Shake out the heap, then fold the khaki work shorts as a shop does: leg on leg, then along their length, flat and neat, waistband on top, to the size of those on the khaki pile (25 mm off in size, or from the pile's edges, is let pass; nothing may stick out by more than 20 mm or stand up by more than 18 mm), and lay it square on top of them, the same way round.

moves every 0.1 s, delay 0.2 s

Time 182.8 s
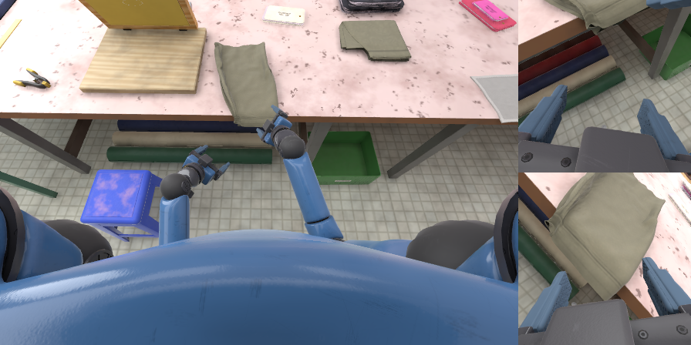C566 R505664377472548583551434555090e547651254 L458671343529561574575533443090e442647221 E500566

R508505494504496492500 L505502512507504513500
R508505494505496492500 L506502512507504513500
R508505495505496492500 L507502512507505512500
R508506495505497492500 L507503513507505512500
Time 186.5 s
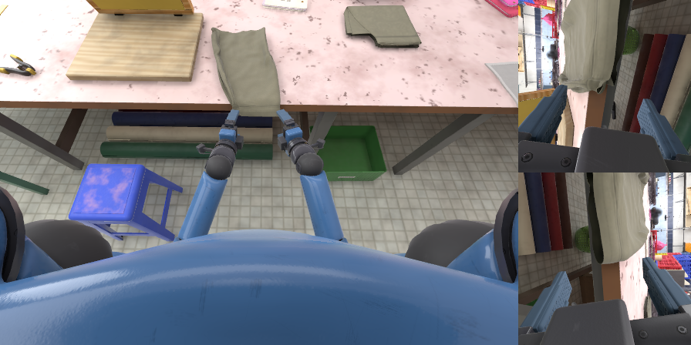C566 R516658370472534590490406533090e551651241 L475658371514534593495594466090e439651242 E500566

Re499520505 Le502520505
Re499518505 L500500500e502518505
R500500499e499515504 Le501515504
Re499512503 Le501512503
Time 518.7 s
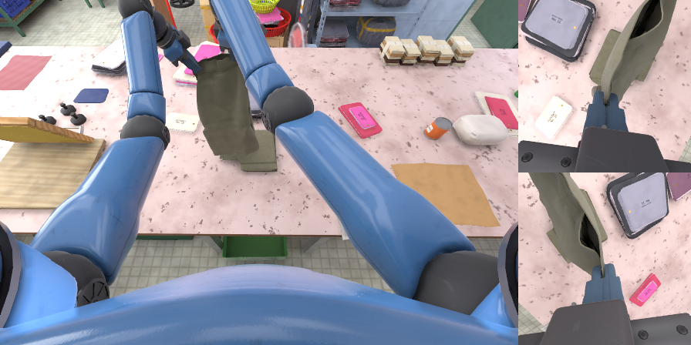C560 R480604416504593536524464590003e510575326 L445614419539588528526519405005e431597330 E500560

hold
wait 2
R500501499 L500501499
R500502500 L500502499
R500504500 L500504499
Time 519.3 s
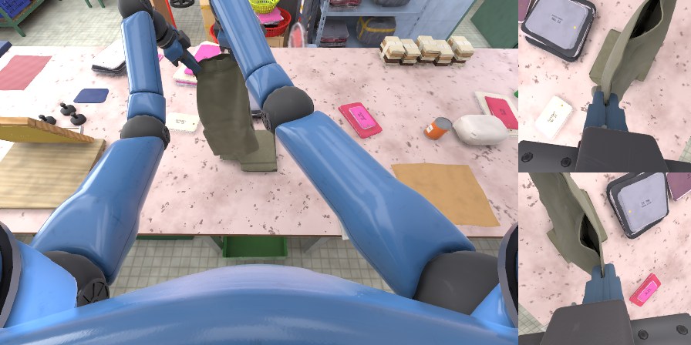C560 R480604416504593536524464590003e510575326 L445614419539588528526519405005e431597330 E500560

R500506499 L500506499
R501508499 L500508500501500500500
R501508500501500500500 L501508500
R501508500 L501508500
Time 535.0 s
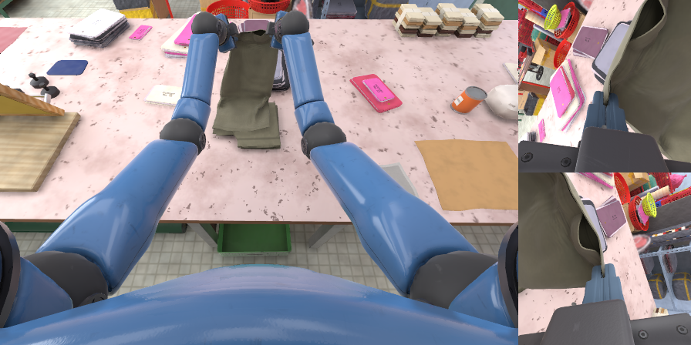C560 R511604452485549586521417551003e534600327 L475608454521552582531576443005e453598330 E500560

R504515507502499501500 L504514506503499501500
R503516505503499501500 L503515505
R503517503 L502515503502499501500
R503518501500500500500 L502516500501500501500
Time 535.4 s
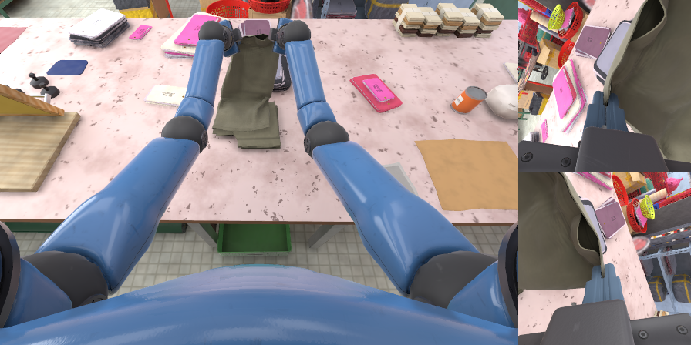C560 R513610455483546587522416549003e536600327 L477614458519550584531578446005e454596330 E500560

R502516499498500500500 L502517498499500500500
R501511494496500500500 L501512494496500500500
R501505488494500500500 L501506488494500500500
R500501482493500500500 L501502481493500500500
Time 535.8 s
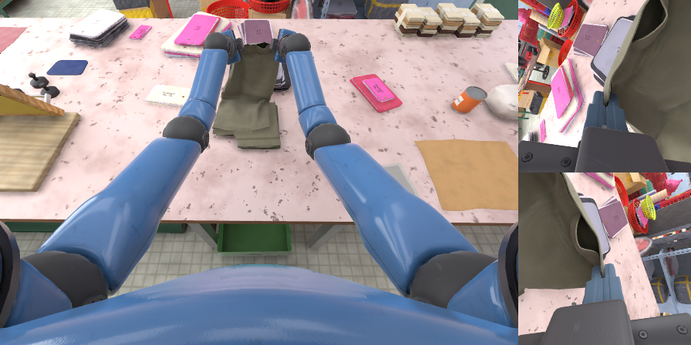C560 R514617456482546587522416549003e537601327 L478621458519551584531578446005e454597330 E500560

R500501477492500500500 L500501476493500500500
R500502476492500500500 L500502475493500500500
R500502477493500500500 L500503476493500500500
R500503479494500500500 L501504478494500500500
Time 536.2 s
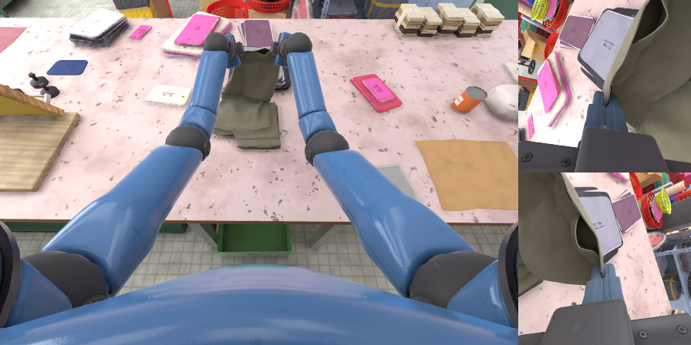C560 R514619448482557581522422559003e537607323 L478623449519560578530572437005e454605326 E500560

R501506480495500500500 L501505480495500500500
R501507481496500500500 L501507481495500500500
R500507482496500500500 L501507481496500500500
R500508482496500500500 L500507481496500500500
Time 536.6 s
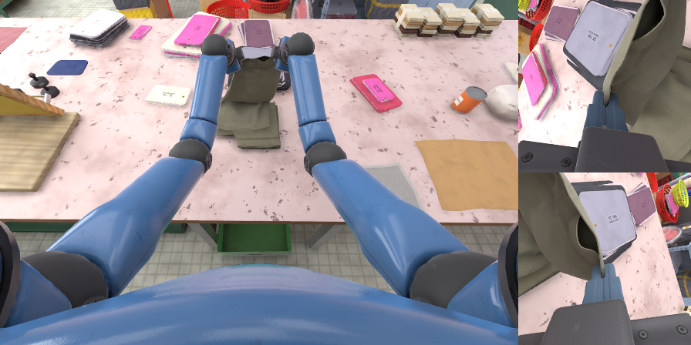C560 R515621438482563576522428565003e537613319 L478625440518567572530566431005e454611322 E500560

R501509481496500500500 L500509481496501500500
R501510482496500501500 L501510482496501500500
R500510483496500501500 L501510482496500500500
R501510484497499500500 L500510482497500500500
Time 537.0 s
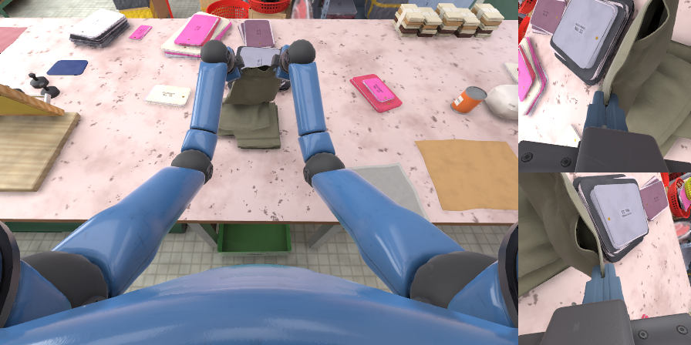C560 R515625430482567572522432569003e537619315 L478629432519571568530562427005e454617318 E500560

R501510484 L500509483498500501500
R501510484 L501510484
R500511484500499500500 L501511484501500501500
R500511484501499500500 L501511484
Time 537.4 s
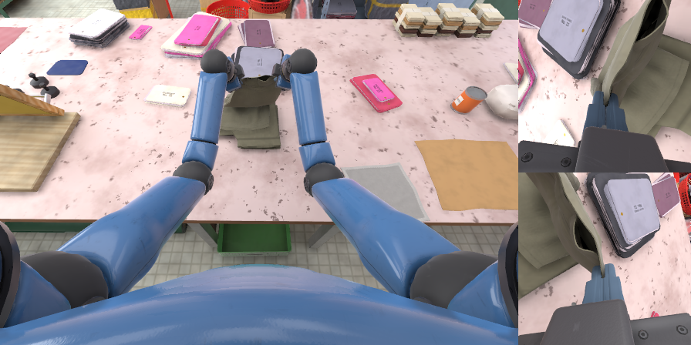C560 R515630423481569570522434572003e538624310 L478634424518573566530560425005e454623313 E500560

R501511485502499499500 L501511484501500501500
R501512485502498499500 L501511485502501501500
R501513486 L501512485
R501513487501499500500 L500512486501500501500
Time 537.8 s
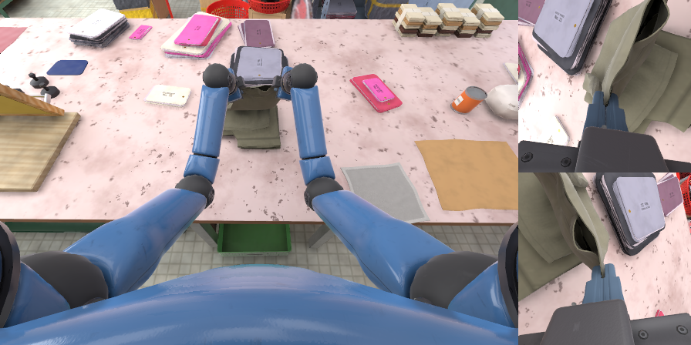C560 R515635416481568571520432571003e539631303 L479639417517572567529561426005e454630305 E500560

R500513487502499500500 L500513487502500501500
R500514487502499500500 L500513487502500501500
R501514488503498500500 L500513488502500501500
R501514489504498499500 L501513489503501501500
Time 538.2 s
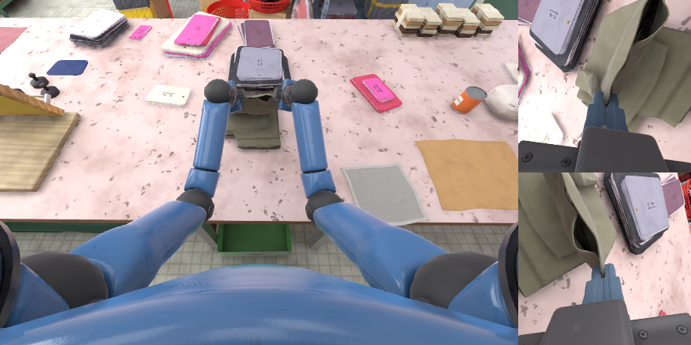C560 R515642411480566572519431570003e540637296 L479645411516570569528564428005e453636298 E500560

R501514490504499499500 L501514490504501502500
R500514490504499499500 L500514490505501502500
R500515490505498499500 L500515490505501502500
R501516491505498499500 L500515491505501502500
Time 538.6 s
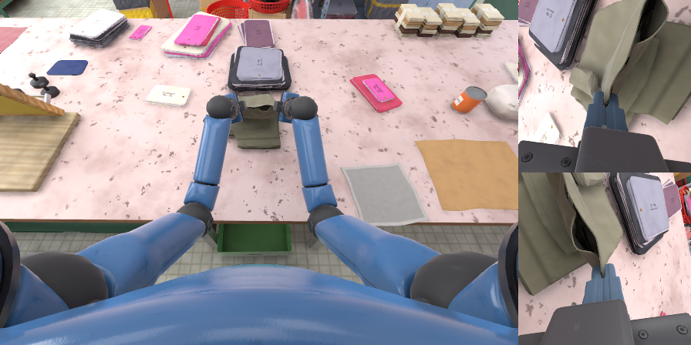C560 R516647406479563575517427566003e541641290 L479650407516568572526567431005e452640292 E500560

R501516492505499500500 L500514491505501502500
R501516492505499500500 L500515492505501503500
R500516492504498499500 L500516492505502503500
R500516492505498499500 L500515492505502502500
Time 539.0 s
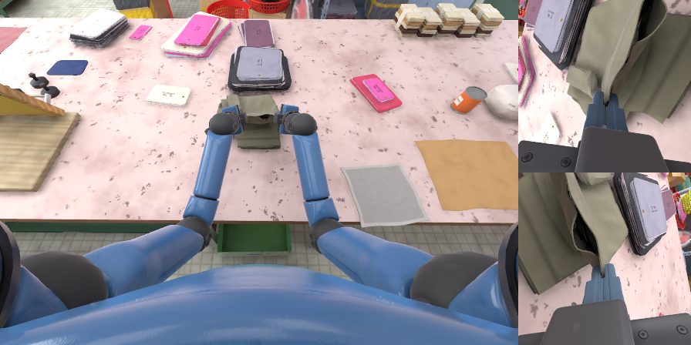C560 R516655402478557579515422561003e543646280 L479658402515562577522574436005e451645282 E500560

R501517493505498499500 L500515493505501502500
R501517493505498498500 L500516494505501503500
R501516494506498498500 L500516494505502504500
R500517494506498498500 L500515494505502504500
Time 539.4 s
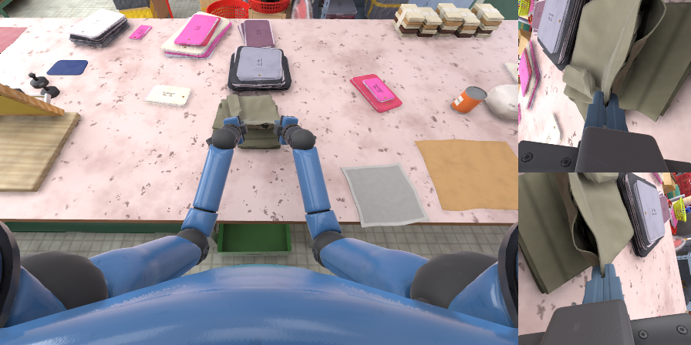C560 R516663399476552582511418555003e544648273 L479665399514557581518579442005e449648275 E500560

R500517494505498498500 L500516494505502504500
R500517495505498498500 L500515495506502504500
R501518496506498498500 L500516496506502504500
R501517497506498498500 L500516497505502504500
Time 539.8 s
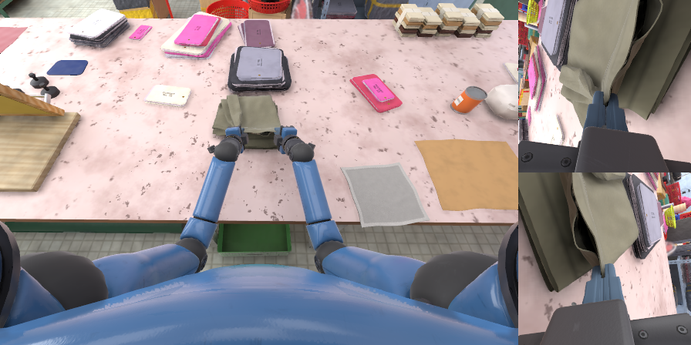C560 R516670397475546585507413549003e545650267 L479672397514551585512584447005e448649270 E500560

R500517497505499497500 L500516498505502504500
R500516497505499497500 L500515499505501504500
R500514498505498498500 L500513499505501504500
R500510500503498499500 L500509499503501503500
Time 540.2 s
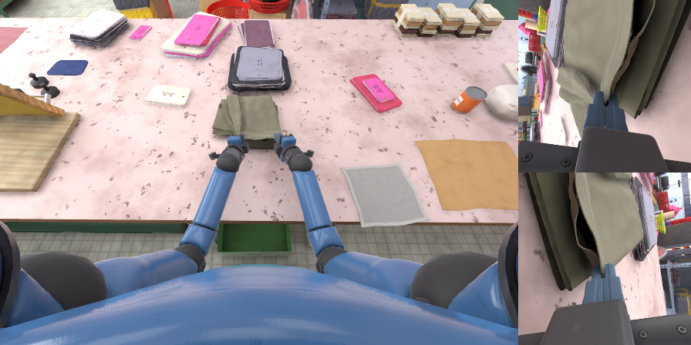C560 R516678395475540588502409542003e546651265 L479680396513545588505589454005e448650268 E500560

R500506500502499499500 L500506499502501502500
R500503500 L500503499
hold
hold
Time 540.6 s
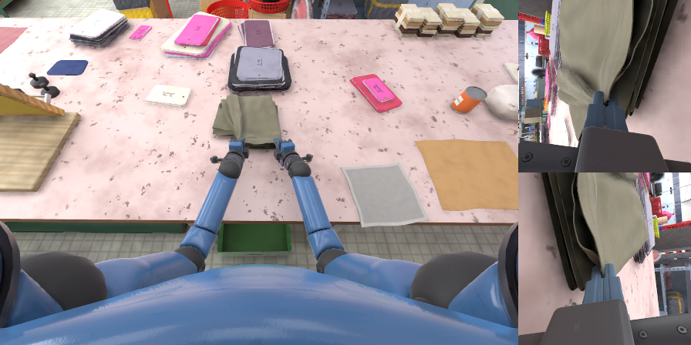C560 R516682395474536589500407538003e546651264 L479683396513542590502591458005e448650267 E500560

hold
hold
L499500501
R499500501
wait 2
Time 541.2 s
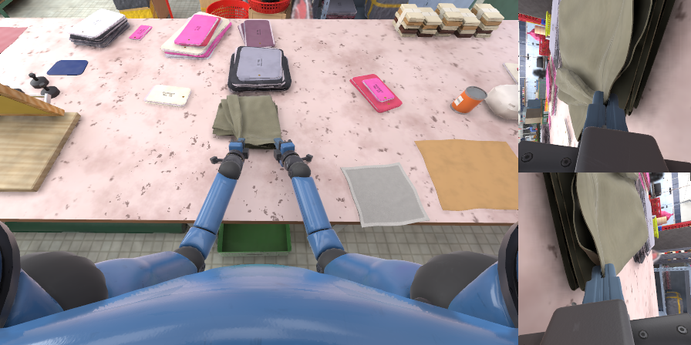C560 R516683395474536589500407537003e546651265 L479684396513542590501591458005e448650267 E500560

L500500500
hold
Re500504499 Le500503500
hold
R500499500e500507499 L500499500e500507500
R500498500e500510499 Le500510500
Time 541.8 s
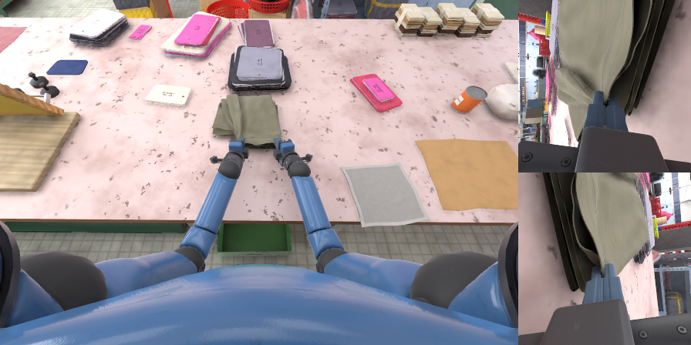C560 R516682395474536589500407538003e546651265 L479683396513542590501591458005e448650267 E500560

Re500513498 Le500512499
Re500514499 Le500513500
R500499500e500516499 Le500516500
Re500518499 Le500518500
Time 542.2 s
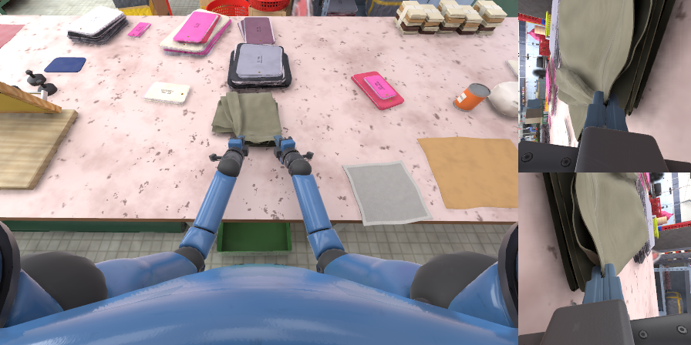C560 R516677395474536589500407538003e546651264 L479678396513542590502591458005e447650267 E500560

Re500519500 Le500519501
Re500520501 Le500520501
Re500520501 Le501520502
Re500520502 Le501520502
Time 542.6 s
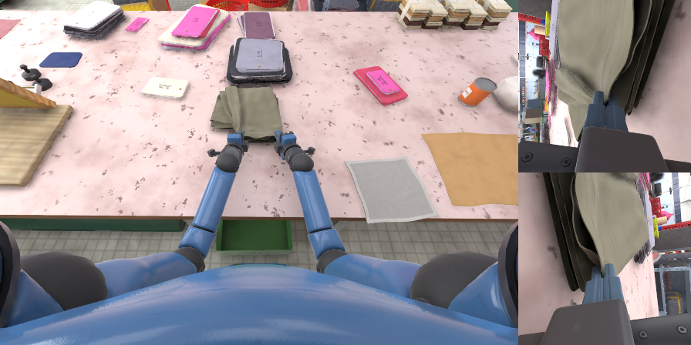C560 R516668395474536589500407538003e546651264 L479669396513542590501591458005e447650267 E500560

Re499520502 Le501520503
Re499520503 Le501520503
Re499519503 Le501519504
Re499518503 Le501517504
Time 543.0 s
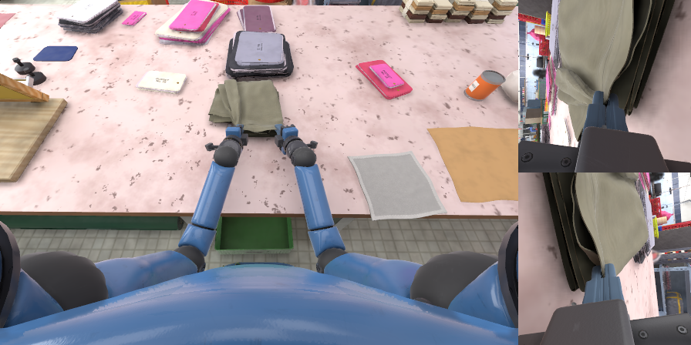C560 R516659395474536589500407538003e546650265 L479660396513542590501591458005e448650268 E500560

Re499516503 Le501515504
R500500500e499513503 Le501513504
Re499511502 Le501511503
Re500509502 Le501509502
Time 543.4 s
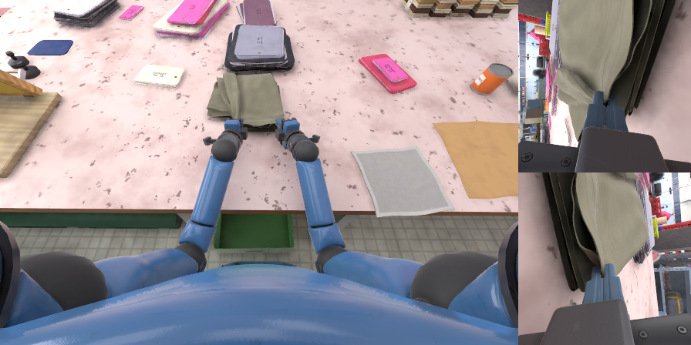C560 R516652395474536589500407538003e545650266 L479652396513542590501591458005e448650269 E500560

R500500500 L500501500
hold
hold
hold
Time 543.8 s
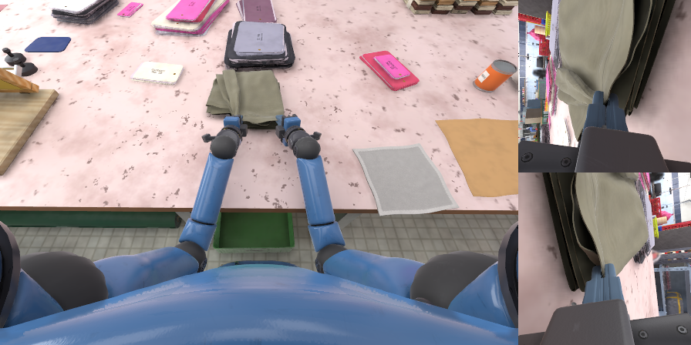C560 R516649395474536589500407538003e545650267 L479650396513542590502591458005e448649270 E500560

hold
R500501500500500500523
hold
hold
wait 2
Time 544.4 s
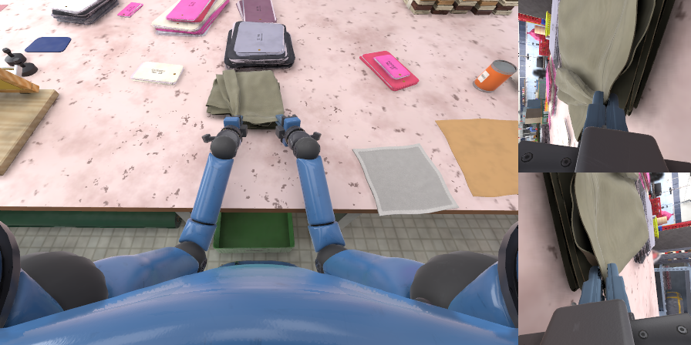C560 R516649395474536589500407538023e545650267 L479650396513542590501591458005e448649270 E500560

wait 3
R500499499
R500496497
R501494493
R504495484
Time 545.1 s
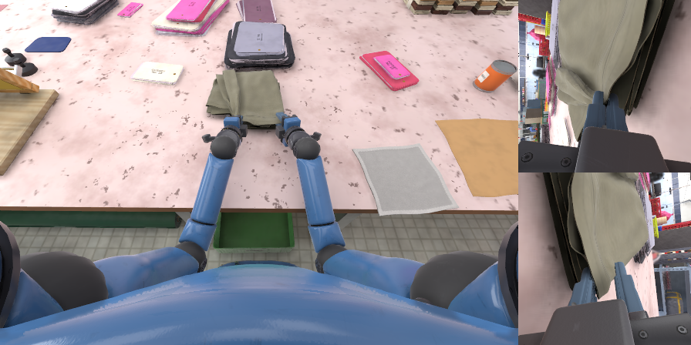C560 R516649395474536589500407538026e545650267 L479650396513542590501591458005e448649270 E500560

R507496477
R512495482500501502500 L500499500
R518494492500502504500
R528494501500503505500
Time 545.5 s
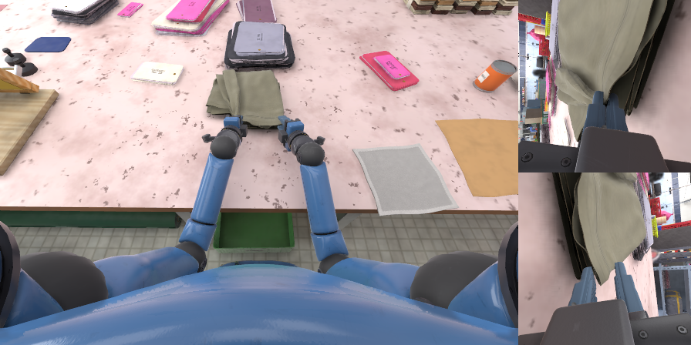C560 R519646387474536590501407538026e547651260 L479650396513542590501591458005e448649270 E500560

R535494507499503506500
R531496510499503508500
R522498513499502510500
R514500521499502512500
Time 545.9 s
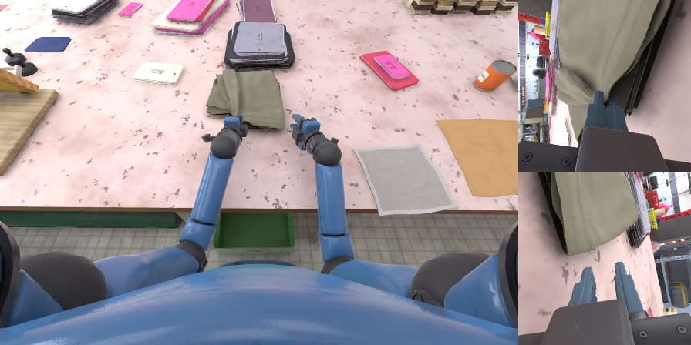C560 R532644389474534590512408538026e549651261 L479650396513542590501591458005e448649270 E500560

R509500530499502513500
R504501537498502513500
R501501539498502513500
R498501537499501511500
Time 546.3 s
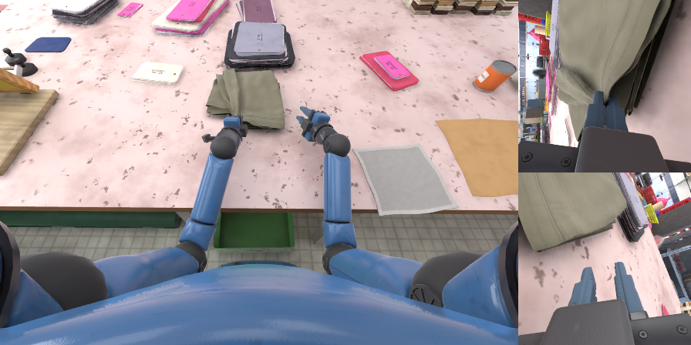C560 R537644401470530591531413539026e550649272 L479650396513542590501591458005e448649270 E500560

R496501534499501510500
R495501532499501508500
R494502531499500507500
R493502531499500506500
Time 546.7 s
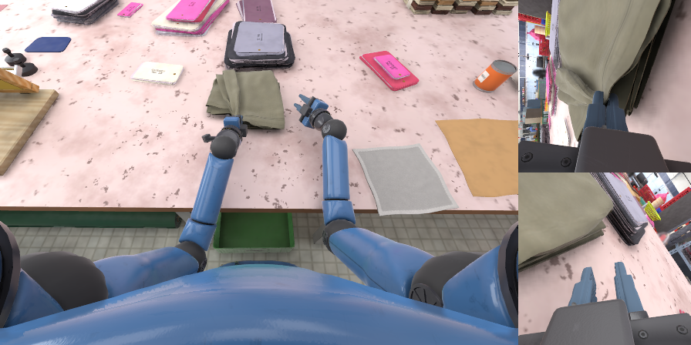C560 R536645417467527591544420540026e551643286 L479650396513542590501591458005e448649270 E500560

R493501531499501505500
R493501528499500504500
R494501524499500504500
R496501518499500503500
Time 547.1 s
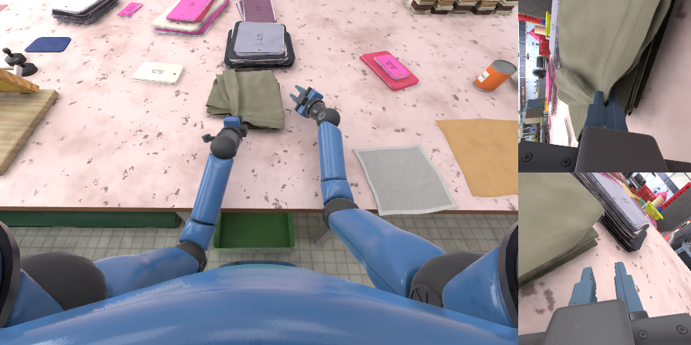C560 R533646431465525590551424541026e551636298 L479650396513542590501591458005e449649270 E500560

R498501512500500502500
R499500506
hold
hold
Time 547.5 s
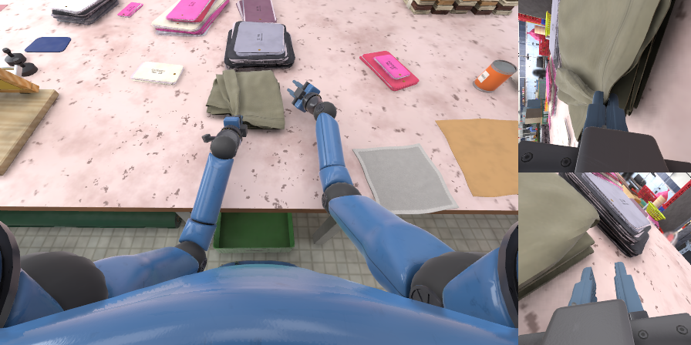C560 R532646437464524590554426541026e551631304 L479650396513542590501591458005e448649270 E500560

hold
L500499500500500500525
L500497500
R500500500 L500496500
L500496500
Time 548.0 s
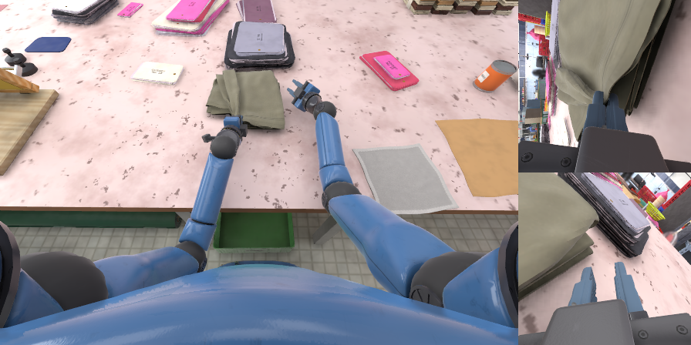C560 R532646437464524590554426541026e551631304 L479650396513542590502591458005e449649270 E500560

L500496500
L500497500
L500498500
hold
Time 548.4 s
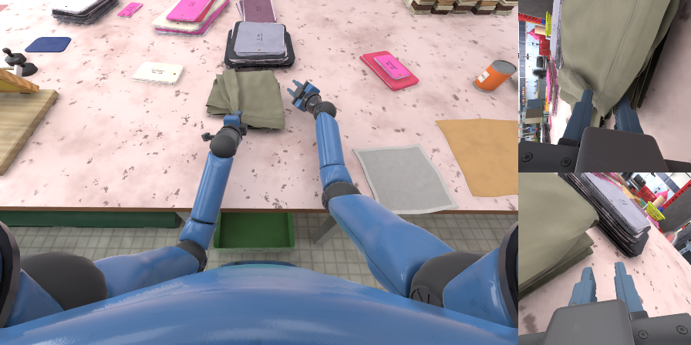C560 R532646437464524590554426541026e551631304 L479649396513542590501591458030e449649271 E500560

hold
L500499497
L499498494
L499498490
L499498486
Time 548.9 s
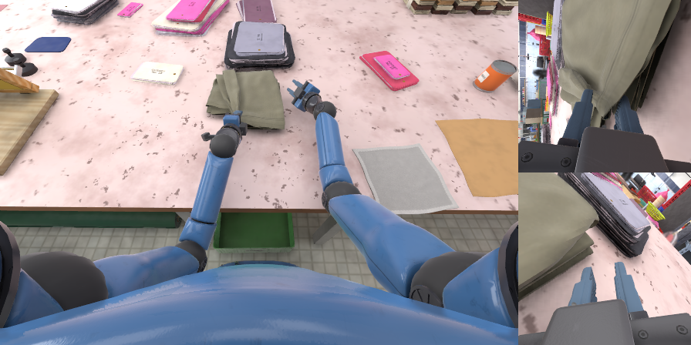C560 R532646437464524590554426541026e551631304 L478648395513542590502591458030e448649270 E500560

L499498485
L498498486
L499498489
L500498493
